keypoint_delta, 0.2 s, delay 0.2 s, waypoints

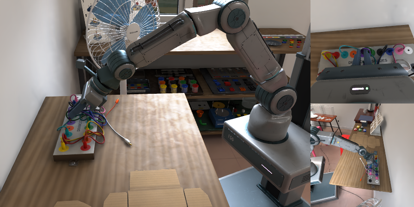R -248 485 771, -70 71 -7, -10 -1 99, 9. Camera 545, 1 50 87, 100 -2 0

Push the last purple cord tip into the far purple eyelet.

R500509500499499508501500491
